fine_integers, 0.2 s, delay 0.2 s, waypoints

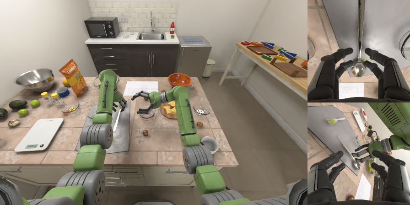R 589 97 162, 7 92 -38, 43 32 85, 70, tips 18 -45 147, 18 41 146, -18 40 147, -18 -45 146. L 650 240 61, 5 0 -100, 6 100 0, 28, tips 19 22 147, 18 -22 147, -18 -22 147, -18 22 147. Base. Head 0 45. Camera 117 1 647, 71 0 -71, 0 -100 0
58927,9714,16204,-5922,-23876,-16281,6965,1840,-4503,14671,1842,4062,14646,-1842,4038,14669,-1842,-4456,14647,65038,23980,6138,975,30884,-44,2758,1863,2176,14686,1842,-2182,14660,-1842,-2153,14653,-1842,2198,14653,0,0,0,4,7804

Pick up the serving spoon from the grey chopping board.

58922,9787,16217,-5980,-23854,-16281,5269,1840,-5453,14653,1842,1291,14092,-1842,1258,14113,-1842,-5442,14627,65022,23981,6152,966,30925,-19,2834,1862,2246,14667,1842,-2189,14662,-1842,-2181,14661,-1842,2223,14660,13,29,2,76,7792
